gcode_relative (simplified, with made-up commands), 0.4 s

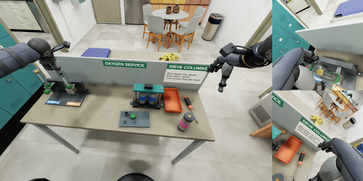R 503 -289 1203, 0 0 -100, 100 0 0, 96, tips 15 -12 123, 21 106 124, 4 106 125, -13 107 122, -28 104 102. L 609 486 1102, 0 -1 -100, -70 -71 0, 44, tips 15 -17 124, 24 -76 126, 6 -76 125, -10 -41 66, -22 -39 59. Base. Camera 128 7 1516, 67 5 -74, 8 -100 0

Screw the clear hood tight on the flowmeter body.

T2 G91 G1 X0.1 Y0.8 Z0.3 A0.4 B-0.1 C44.0 S44.1
